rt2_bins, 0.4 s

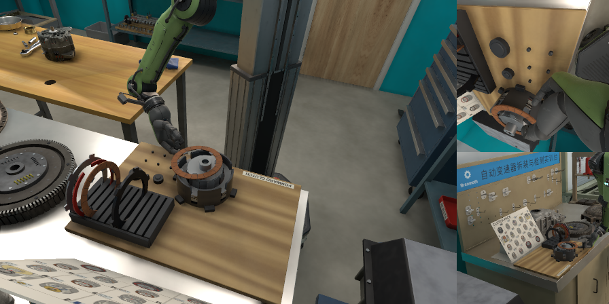R 37 -467 90, 99 7 12, 12 1 -99, 26, tips 15 20 125, 15 78 126, 6 43 74, -10 40 66. Base. Camera 594 -754 617, -57 49 -66, 60 80 7

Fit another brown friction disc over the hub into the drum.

0 144 129 126 128 128 130 219 128 131 128 128 122 128 128 128 128 128 128 128 128 128 128
